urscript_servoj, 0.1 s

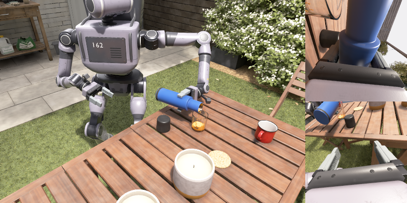R joints 1 20 -34 129 -133 52 -26, 341 22 804, 36 87 -34, 92 -38 0, 94. L joints 63 97 -114 99 41 59 -68, 374 425 826, 77 -64 1, -5 -5 100, 76. Torso joints 266. Camera 1278 343 1428, -83 -6 -55, -7 100 1
servoj([0.0237, 0.3466, -0.6019, 2.2438, -2.3224, 0.9026, -0.4591]) # right
rq_move(1) # right
servoj([1.1054, 1.6963, -1.9861, 1.7266, 0.7196, 1.0323, -1.1878]) # left
rq_move(49) # left
set_torso([0.266])

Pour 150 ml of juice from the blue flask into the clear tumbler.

servoj([0.0226, 0.3476, -0.6016, 2.2444, -2.3215, 0.9014, -0.4600]) # right
servoj([1.1038, 1.7019, -1.9788, 1.7320, 0.7158, 1.0278, -1.1581]) # left
rq_move(106) # left
